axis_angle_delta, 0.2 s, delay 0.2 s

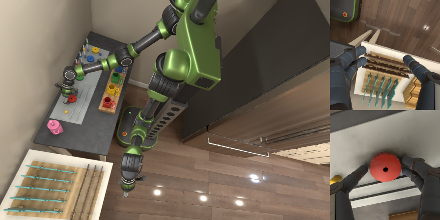R 598 145 864, 0 -5 -100, -14 -99 5, 65, tips 0 -42 145, 12 40 147, -12 40 147. L 117 632 1091, 0 0 -100, -22 97 0, 70, tips 0 44 146, 12 -43 147, -12 -43 147. Base. Camera 213 655 2012, -24 -46 -85, -94 -13 33

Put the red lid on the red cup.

right gripper: 4.9; thumb: 0.0 0.9 0.1; index: 0.0 -0.8 0.0; middle: 0.0 -0.8 0.0
left position: 0.0 0.0 0.0; gripper: 7.0; thumb: 0.0 0.0 0.0; index: 0.0 0.0 0.0; middle: 0.0 0.0 0.0
base: 0.0 0.0 0.0
